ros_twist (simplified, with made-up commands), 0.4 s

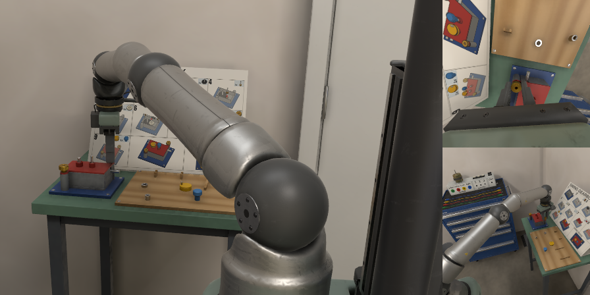R 413 -629 62, 1 0 -100, -22 98 0, 21. Base. Camera 103 604 502, 2 -95 -31, -100 -4 4

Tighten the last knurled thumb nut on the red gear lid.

twist: {linear: {x: 0.000, y: 0.001, z: -0.001}, angular: {x: 0.01, y: 0.00, z: -1.88}}
gripper: {position: 0.019}
cmd_vel: {linear: {x: 0.000, y: 0.000}, angular: {z: 0.000}}
